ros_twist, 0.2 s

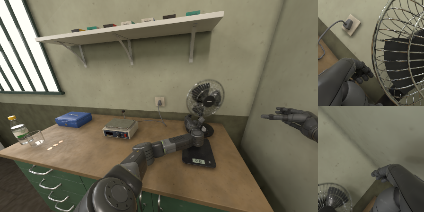R 672 174 292, 14 98 -16, 99 -14 2, 96, tips 15 -12 123, 21 106 124, 4 106 125, -13 107 122, -28 104 102. L 651 542 113, 95 28 -15, 26 -95 -17, 58, tips 15 -10 124, 21 -83 125, 4 -84 125, -12 -84 122, -28 -86 109. Camera 70 82 505, 48 80 -37, 85 -53 -5

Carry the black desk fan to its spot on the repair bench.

right_twist: {linear: {x: 0.001, y: -0.002, z: 0.000}, angular: {x: 0.00, y: 0.00, z: 0.00}}
right_gripper: {position: 0.096}
right_thumb: {thumb_x: 0.000, thumb_y: 0.000, thumb_z: 0.000}
right_index: {index_x: 0.000, index_y: 0.000, index_z: 0.000}
right_middle: {middle_x: 0.000, middle_y: 0.000, middle_z: 0.000}
right_ring: {ring_x: 0.000, ring_y: 0.000, ring_z: 0.000}
right_little: {little_x: 0.000, little_y: 0.000, little_z: 0.000}
left_twist: {linear: {x: 0.096, y: -0.065, z: -0.042}, angular: {x: -0.04, y: 0.03, z: 0.32}}
left_gripper: {position: 0.058}
left_thumb: {thumb_x: 0.000, thumb_y: 0.000, thumb_z: 0.000}
left_index: {index_x: 0.000, index_y: 0.000, index_z: 0.000}
left_middle: {middle_x: 0.000, middle_y: 0.000, middle_z: 0.000}
left_ring: {ring_x: 0.000, ring_y: 0.000, ring_z: 0.000}
left_little: {little_x: 0.000, little_y: 0.000, little_z: 0.000}
